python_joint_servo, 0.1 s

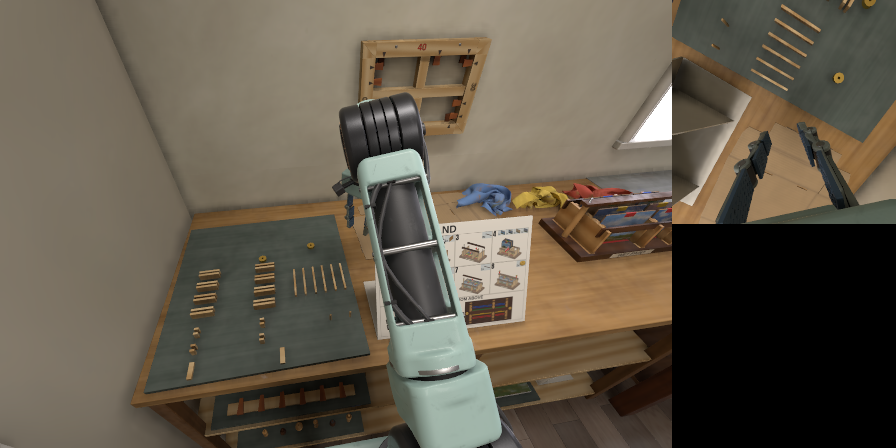R joints -6 49 -17 73 15 59 32, 638 -43 161, 1 0 -100, 70 71 0, 46. Torso joints 454. Base. Camera 3 122 747, 74 -11 -67, -15 -99 0
arm.servo_j([-0.102, 0.860, -0.295, 1.275, 0.259, 1.037, 0.551])
arm.gripper.move(0.046)
torso.move(0.454)
base.move(0.000, 0.000, 0.000)

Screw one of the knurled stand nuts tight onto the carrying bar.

arm.servo_j([-0.123, 0.866, -0.283, 1.273, 0.251, 1.030, 0.540])
